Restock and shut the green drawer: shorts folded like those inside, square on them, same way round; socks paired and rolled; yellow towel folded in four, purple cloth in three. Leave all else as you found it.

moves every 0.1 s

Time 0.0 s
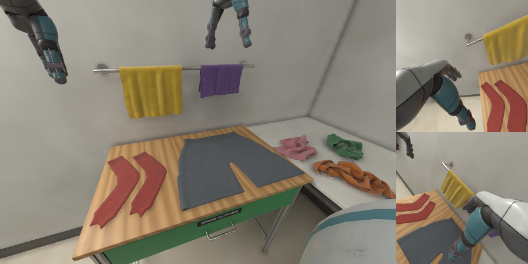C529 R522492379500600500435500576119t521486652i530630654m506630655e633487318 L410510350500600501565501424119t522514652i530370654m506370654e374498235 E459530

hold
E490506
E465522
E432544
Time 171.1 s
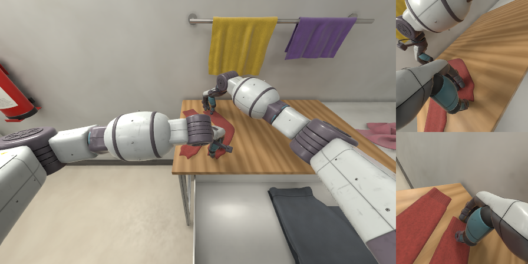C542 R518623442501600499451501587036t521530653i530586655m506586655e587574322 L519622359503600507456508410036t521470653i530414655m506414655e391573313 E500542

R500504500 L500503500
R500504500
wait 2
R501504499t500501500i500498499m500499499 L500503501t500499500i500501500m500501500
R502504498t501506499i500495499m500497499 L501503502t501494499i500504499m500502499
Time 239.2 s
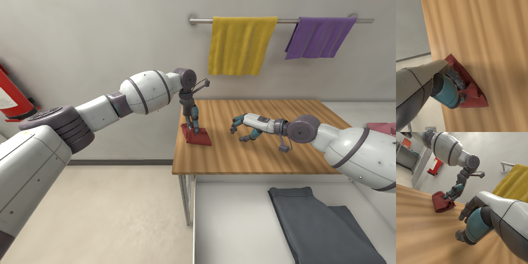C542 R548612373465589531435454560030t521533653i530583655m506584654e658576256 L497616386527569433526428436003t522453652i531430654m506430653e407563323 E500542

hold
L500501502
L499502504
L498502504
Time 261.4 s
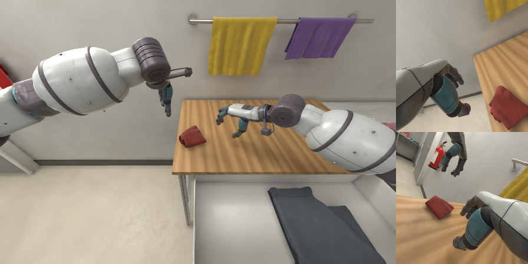C542 R533603374476594523433467566069t521513653i530603655m506603654e650579271 L465580384499600505524505403060t521482653i530402655m506402655e371550306 E500542

R483496502498501497500 L485490500505505501500t500499500i500502500m500502500e484492487
R482496502497502497500t500496500i500504500m500504500 L486489500505504501500t500495500i500505500m500505500
R480497502496502496500t500492500i500508500m500507500e485501522 L485490500506504501500t500493500m500502500
R478497503496502496500t500489500i500510500m500510500e483500524 L485490500506504500500t500500501i500501500m500501500
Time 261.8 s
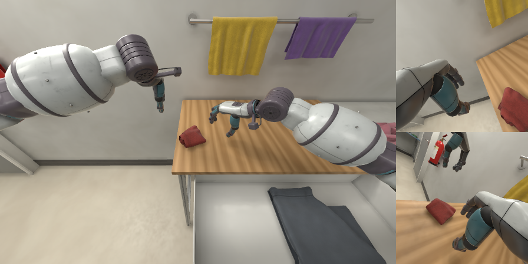C542 R527601375480596520433472569076t521510653i530607655m505607654e644580279 L460576385498599512518512402052t521478653i530406655m506405654e364547300 E500542

R476497503496502496500t500489500i500511500m500511500e480501525 L486491500506504500500t500499500i500501500m500502500
R474497503497503497500t500489500i500511500m500511500e478502525 L486491500505504500500t500493499i500506499m500504499
R474497503497503497500t500490500i500510500m500510500 L486491500505504500500t500499500i500501500m500501500
R474498503496502496500 L486491500506504500500
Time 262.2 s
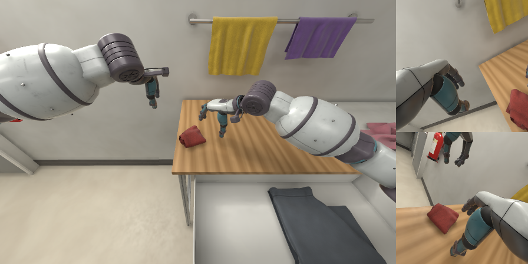C542 R515600376486598514435480573108t521494653i530623655m505622654e635580289 L453571385498598521512521403047t521475653i530409654m506407654e358546293 E500542

R474498504496502496500 L486491500506504501500m500499500
R474498504497502497500 L488492500506504501500
R476498504497502497500 L489492500506504500500
R477498503497502496500 L490493500506504500500
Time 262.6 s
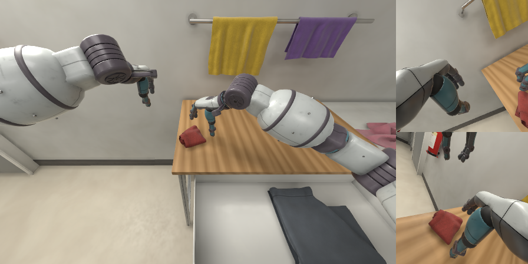C542 R504600377491599509436487576110t521493653i530624655m505623654e624581299 L448568385499595530506530405050t521477654i530407655m506407654e352546287 E500542

R478499502496503496500 L490493499506504500500
R481499503496503496500 L491495499505504500500
R485499503497502497500t501497500i500502500m500503500 L493496500505504500500
R488501502498501498500t501494499i500505499m500506500 L495497500504502500500
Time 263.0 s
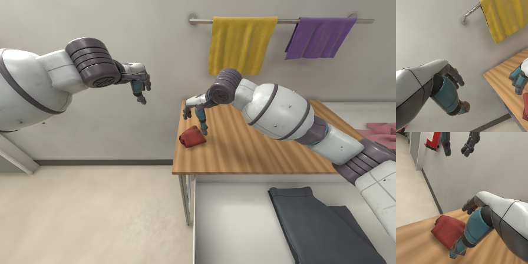C542 R498599378496600504438494579112t521492653i530624655m505624654e615580307 L445566385500593536501536407050t521477654i530407655m506407654e348547281 E500542

R489503501498501498500i500505499 L496497499503501500500
R490506501t500497499 L497496500502500500500
R491509501499501499500e492499505 L496496500502500500500
R492512501499502499500 L496497500
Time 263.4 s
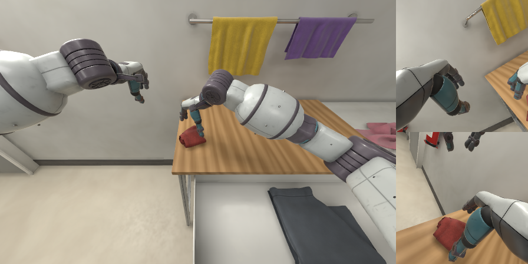C542 R493602379499600502440498580119t522487652i530628654m505629654e610580310 L443564385500592540500540408050t521477654i530407655m506407654e347547278 E500542

R493512501499502499500 L497497499502500500500
R494514501499501499500 L498498500
R496513501499501499500 L499498500502500500500
R498509500
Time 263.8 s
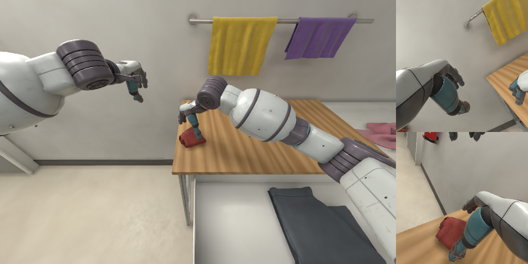C542 R491608379500600500441500581119t522487652i530628654m505629654e607582311 L442563385500591542500542409050t521477654i530407655m506407654e346547277 E500542

R500503500 L500500500
hold
hold
hold
hold
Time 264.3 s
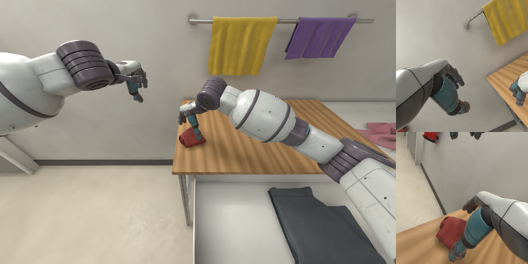C542 R491608379500600500441500581119t522487652i530628654m505629654e607582310 L442563385500591542500542409050t521477654i530407655m506407654e346547277 E500542

R500510500
R500520499
R500524499
R500521499
